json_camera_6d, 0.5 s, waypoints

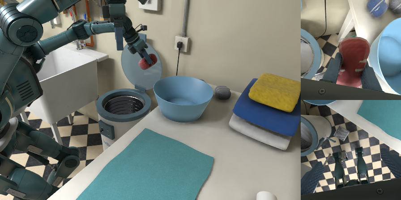R -108 -203 705, -1 84 54, 18 53 -83, 110. L -14 -200 1039, 51 66 56, 47 34 -82, 35. Camera 1433, 2 -84 -54
{"right": {"position": [-0.108, -0.203, 0.705], "rotation": [0.983, -0.086, 0.161, 0.182, 0.533, -0.826], "gripper": 0.110}, "left": {"position": [-0.014, -0.200, 1.039], "rotation": [0.726, -0.674, 0.137, 0.467, 0.336, -0.818], "gripper": 0.035}}

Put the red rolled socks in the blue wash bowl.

{"right": {"position": [-0.108, -0.203, 0.705], "rotation": [0.983, -0.086, 0.161, 0.182, 0.533, -0.826], "gripper": 0.110}, "left": {"position": [0.038, -0.160, 0.977], "rotation": [0.714, -0.673, -0.192, 0.165, 0.428, -0.889], "gripper": 0.034}}
